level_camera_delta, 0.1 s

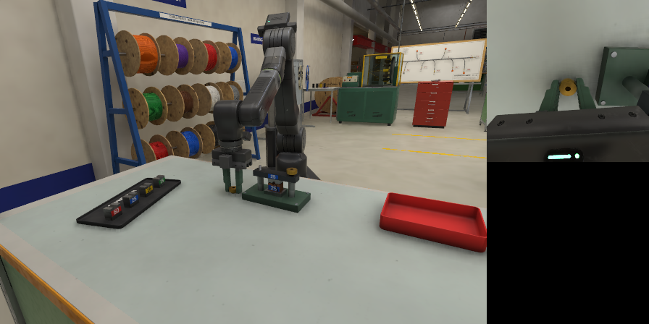R -45 322 756, 0 100 0, 89 0 -46, 27. Base. Camera 1257, -1 30 95, 100 5 0

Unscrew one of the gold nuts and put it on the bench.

R500501500500500500517 B500500500
